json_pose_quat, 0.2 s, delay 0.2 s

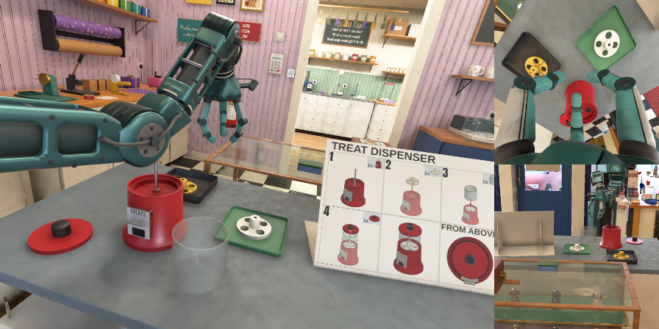R 521 -436 235, 4 -12 -99, -98 19 -6, 41, tips 0 -29 152, 25 14 152, -25 14 153. Base. Camera -132 -304 410, 89 -28 -35, -26 -96 12
{"arm": {"position": [0.521, -0.436, 0.235], "rotation": [0.020, 0.632, -0.772, 0.058], "gripper": 0.041, "thumb": [0.000, -0.029, 0.152], "index": [0.025, 0.014, 0.152], "middle": [-0.025, 0.014, 0.153]}, "base": [0.000, 0.000, 0.000]}

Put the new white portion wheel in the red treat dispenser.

{"arm": {"position": [0.471, -0.482, 0.160], "rotation": [0.007, 0.632, -0.775, 0.026], "middle": [-0.025, 0.015, 0.152]}}
